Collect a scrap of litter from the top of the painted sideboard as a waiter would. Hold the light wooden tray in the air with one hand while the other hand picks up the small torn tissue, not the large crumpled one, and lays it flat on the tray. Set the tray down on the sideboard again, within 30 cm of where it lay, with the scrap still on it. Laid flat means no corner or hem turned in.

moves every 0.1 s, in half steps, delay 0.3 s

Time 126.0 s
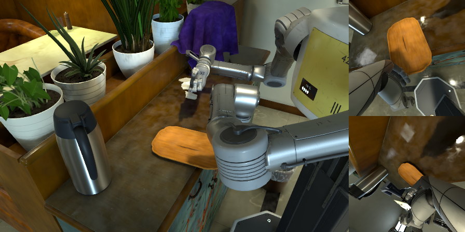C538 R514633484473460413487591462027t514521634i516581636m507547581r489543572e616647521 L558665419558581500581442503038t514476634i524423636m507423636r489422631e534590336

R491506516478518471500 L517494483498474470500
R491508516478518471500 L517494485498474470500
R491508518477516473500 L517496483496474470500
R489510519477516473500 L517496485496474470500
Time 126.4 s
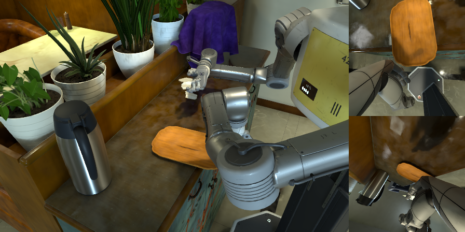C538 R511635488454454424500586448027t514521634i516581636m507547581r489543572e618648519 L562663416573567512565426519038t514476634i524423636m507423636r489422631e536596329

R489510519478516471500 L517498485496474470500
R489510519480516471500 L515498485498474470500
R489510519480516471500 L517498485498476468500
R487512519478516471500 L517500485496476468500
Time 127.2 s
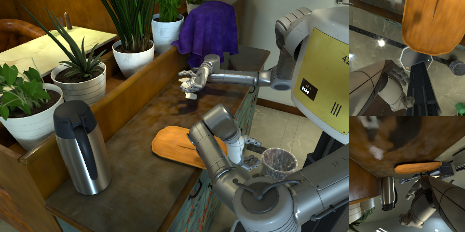C538 R503640498421460453516560422027t514521634i516581636m507547581r489543572e622648517 L568661412586532539515410540038t514476634i524423636m507423636r489422631e545609318

R487512519478516471500 L515502489496478468500
R487512517480516471500 L515502489496478466500
R487512517480516471500 L513502489496478466500
R485514517480516471500 L513504489496480466500
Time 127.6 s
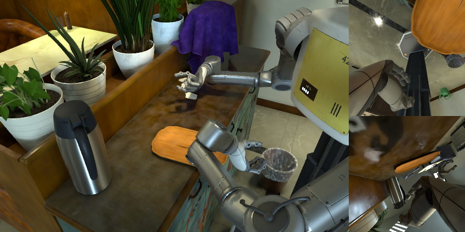C538 R500644503409472468518543411027t514521634i516581636m507547581r489543572e623648517 L570661410584514553487411544038t514476634i524423636m507423636r489422631e551616313

R485514517480516469500 L513504489496480466500
R487514515480516469500 L513504489496482466500
R487512515482516471500 L513504489494482466500
R487512513482518471500 L511504489496482466500
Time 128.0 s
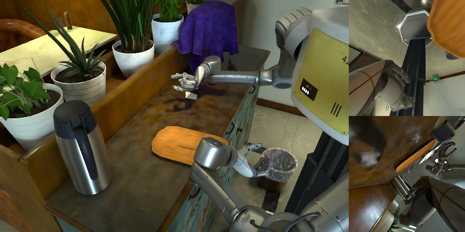C538 R496648507402489482515525404027t514521634i516581636m507547581r489543572e623646519 L572661408576496565459419543038t514476634i524423636m507423636r489422631e558623309

R485512513482518469500 L511506491496482464500
R485512511482518469500 L511506491496482464500
R485512509482518471500 L509506490496484464500
R488512507482518471500 L507506490496484464500
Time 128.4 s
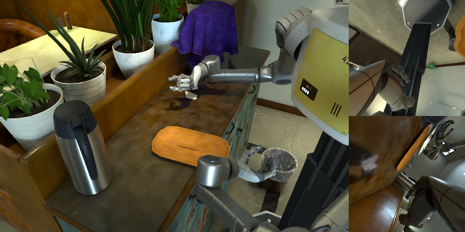C538 R492652511401509494506508401027t514521634i516581636m507547581r489543572e623642524 L573661407564481575435435539038t514476634i524423636m507423636r489422631e565630306

R488512507482518469500 L507506490498484464500
R488512505484520469500 L506506492498486462500
R490510501484520471500 L506506492498486462500
R490508499484520471500 L504508492498486462500
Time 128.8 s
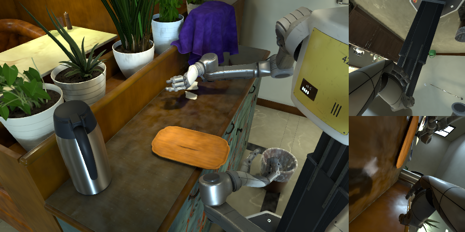C538 R489656514405531504494494400027t514521634i516581636m507547581r489543572e621637531 L574662405548469582416456532038t514476634i524423636m507423636r489422631e573636304

R490508497486520469500 L502508492498486464500
R492506496488522469500 L502508494498488462500
R492506496488524471500 L500508494500488462500
R494504494488524471500 L498510494500488462500
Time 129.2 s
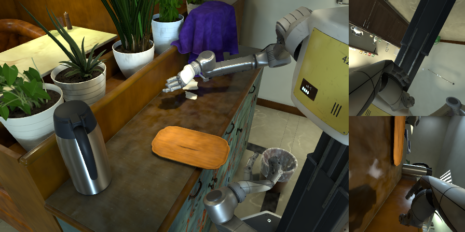C538 R486659515415552513477486404027t514521634i516581636m507547581r489543572e617626541 L573663404529460587405481523038t514476634i524423636m507423636r489422631e581642304

R496502492490524471500 L496510494500488462500
R501500488491526473500 L494510494502490462500
R503500488491528473500 L492510496502490462500e530518510
R507498488493530476500 L490510495502490462500e530518510
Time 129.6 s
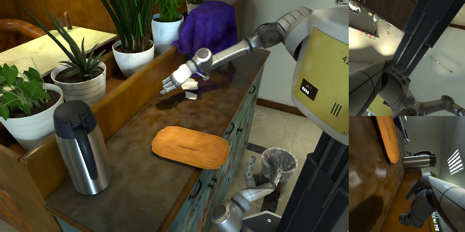C538 R485662514431569521457485411027t514521634i516581636m507547581r489543572e605602554 L571665403510455589402509515038t514476634i524423636m507423636r489422631e589647305

R509496490495530476500 L488512495502488460500e531520512
R514494493497532478500 L488514495504490460500
R518492497497534480500 L486514497504490462500
R522490503497536482500 L484516499504490462500
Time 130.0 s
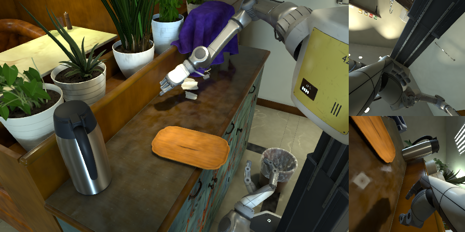C538 R486663512451582529437489423027t514521634i516581636m507547581r489543572e583572558 L568668402491454589407536509038t514476634i524423636m507423636r489422631e595651307

R526490507499536484500 L480516499506490462500
R531488514499538488500 L478516501506492460500
R533488518499538490500 L474518503506492460500
R533488524497538490500 L472520502506490460500
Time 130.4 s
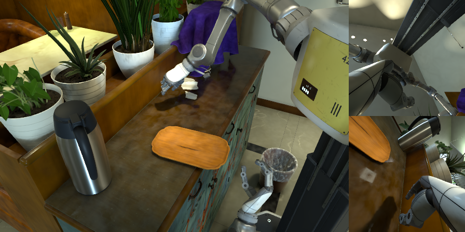C538 R491662513471588537419497442027t514521634i516581636m507547581r489543572e570557554 L563671402473457586420560505038t514476634i524423636m507423636r489422631e602655310

R533488528494538492500 L470520504506490460500
R534490534492538494500e456428458 L466520506508492462500
R536492538490538493500e464436460 L462522506508492462500
R536494540490538493500e476448467 L459524510508492460500
